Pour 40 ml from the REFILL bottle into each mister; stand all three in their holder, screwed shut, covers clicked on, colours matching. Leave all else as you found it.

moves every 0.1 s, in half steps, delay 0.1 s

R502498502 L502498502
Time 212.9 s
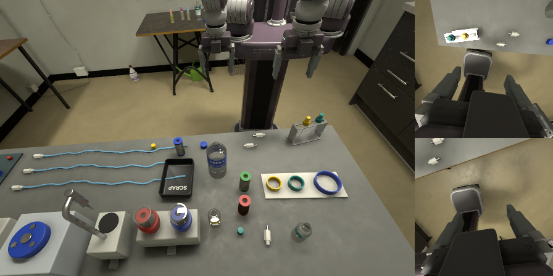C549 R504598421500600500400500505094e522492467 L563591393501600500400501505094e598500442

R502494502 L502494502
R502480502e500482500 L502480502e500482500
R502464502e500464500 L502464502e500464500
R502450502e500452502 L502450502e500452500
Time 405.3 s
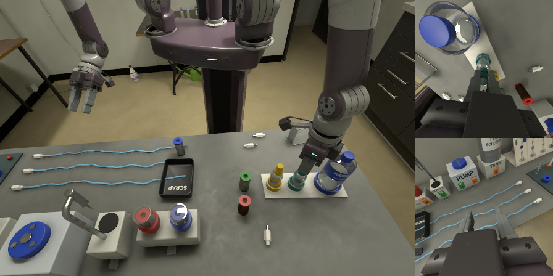C549 R383602376478554419403500526047e406504431 L563625329500600499438499421017e553507363

L502506506502498500500
L502504508500492500500
hold
L500506506502502500500
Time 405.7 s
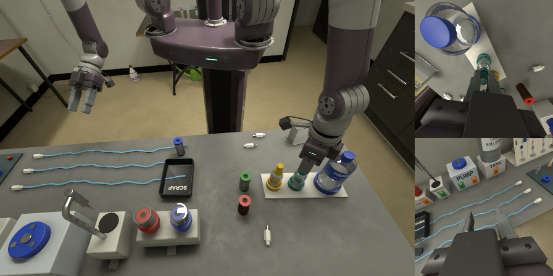C549 R383602376478554419403500526047e406504431 L563625329500600499439499421017e553507364

L502506504502508500500
L502504504
L502504504500500502500
L502506504500494502500
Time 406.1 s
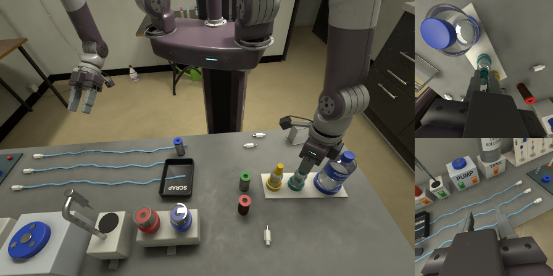C549 R383602376478554419403500526047e406504431 L564625329500600499437499423017e553507364

L502506504502494500500
L502504502502498500500
L502504500502504500500
L502506500500506500500
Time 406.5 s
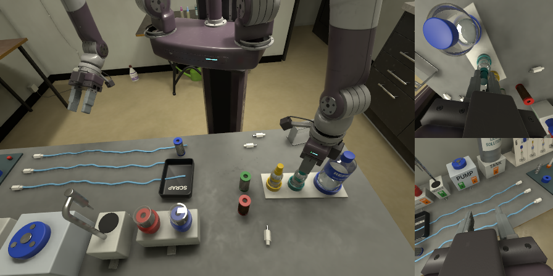C549 R383602376478554419403500526047e406504431 L564625329500600499439499421017e554507364

L500506500500502500500
L500504502500496500500
L500504500500494500500
hold
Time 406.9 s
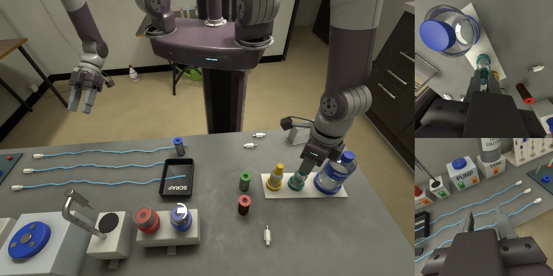C549 R383602376478554419403500526047e406504431 L564625328500600499438499422017e554508363

L498506500500504500500
L498506502500508498500
L498504504500504498500
L498506504500496500500
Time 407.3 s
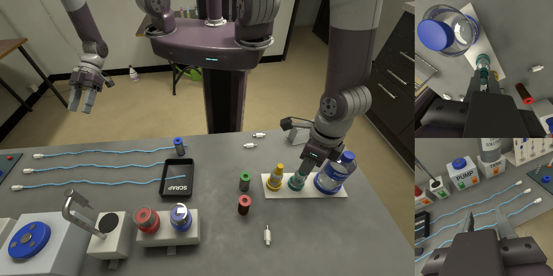C549 R383602376478554419403500526047e406504431 L564625328500600499437499423017e553508363

L500506504500492500500
L500504506
L500504506502502500500
L500506504502508500500
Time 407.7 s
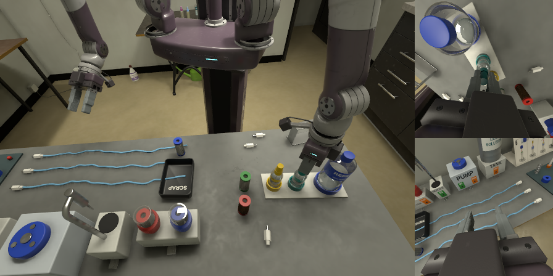C549 R383602376478554419403500526047e406504431 L563625329500600499439499421017e553507363

L500506504
L502504506500498500500
L502504506500492500500
L500506504
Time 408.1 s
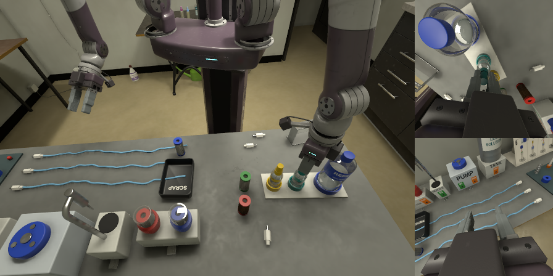C549 R383602376478554419403500526047e406504431 L564625329500600499437500422017e553507363

L500506502500502500500
L500504502502506500500
L500504502502506502500
L500504504500500502500
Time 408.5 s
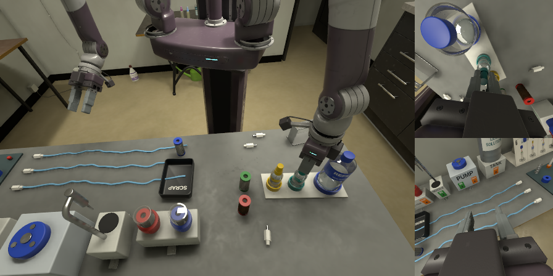C549 R383602376478554419403500526047e406504431 L564625329500600500437500422017e553507363

L500506504500494500500
hold
L500504502
L500504502500504500500
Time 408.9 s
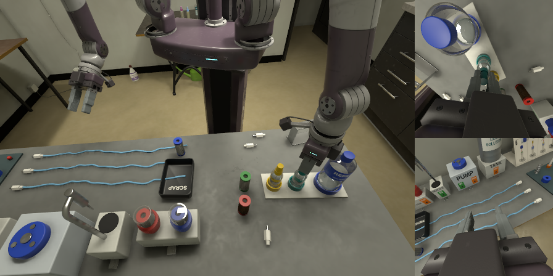C549 R383602376478554419403500526047e406504431 L564625329500600499439499421017e553507363

L500506502500508500500
L500506502500504500500
L500504502502496500500
L500504504502492500500
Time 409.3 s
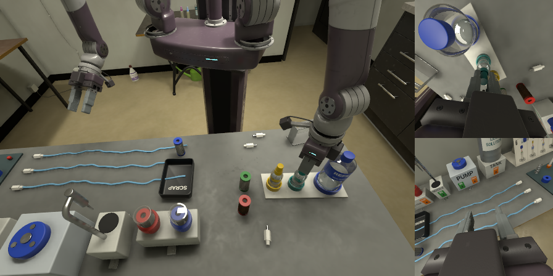C549 R383602376478554419403500526047e406504431 L564625329500600499437499423017e553507363

L500504504500496500500
L500506504500504500500
L498506504500508500500
L500504504
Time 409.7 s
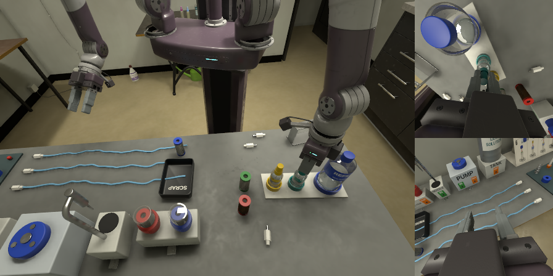C549 R383602376478554419403500526047e406504431 L564625329500600499437499422017e553507363

L500504504502496500500
L502504506502492500500
L502506504
L502506504500502502500
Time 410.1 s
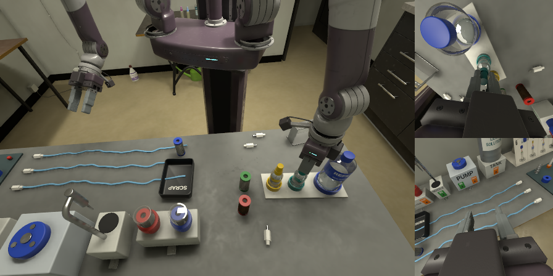C549 R383602376478554419403500526047e406504431 L564625329500600499439500421017e553507363

L500504504500506502500
L500504502500506500500
L502504502502500500500
L502506502502494500500
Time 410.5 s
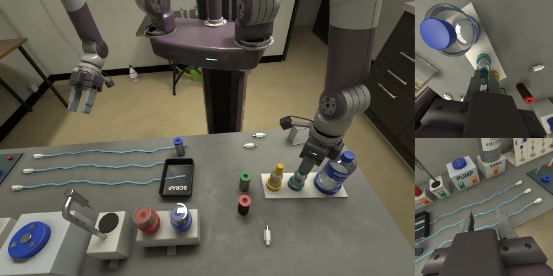C549 R383602376478554419403500526047e406504431 L564625329500600499437499423017e553507363

L500506500500494500500
L500504502500500500500
L498504502500506500500
L498506502500506500500
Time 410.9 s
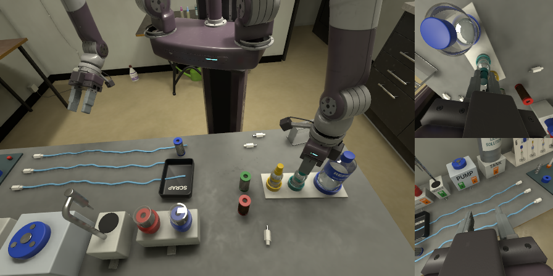C549 R383602376478554419403500526047e406504431 L564625328500600499439499421017e553507363

L498506502500502500500
L500504504502494500500
L498504506502492500500
L498506506500498500500
